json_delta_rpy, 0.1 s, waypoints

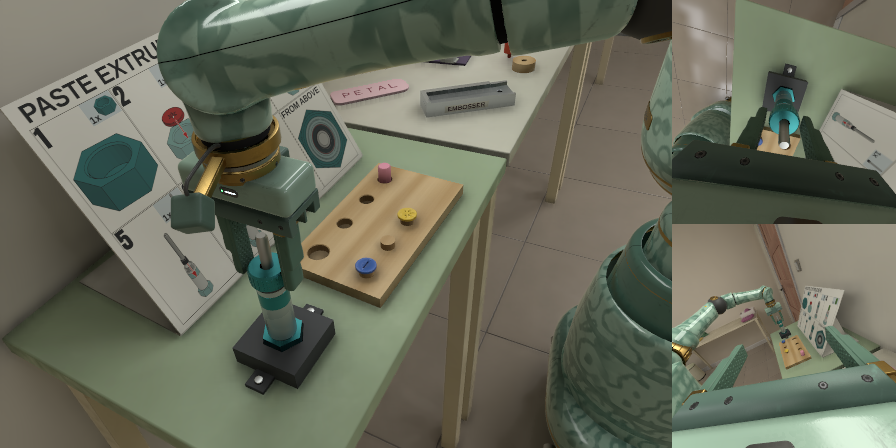R 400 -96 328, 36 93 -7, 92 -37 -15, 110. L 539 541 125, 1 0 -100, 99 -15 1, 47. Base. Camera 316 859 478, 32 -71 -63, -94 -34 -9

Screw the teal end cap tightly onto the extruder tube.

{"left": {"position": {"x": 0.3, "y": 0.3, "z": 0.4}, "rotation": {"roll": 0.0, "pitch": 0.0, "yaw": 28.0}}, "base": {"forward": 0.1, "left": -0.1, "turn_left": 0.0}}
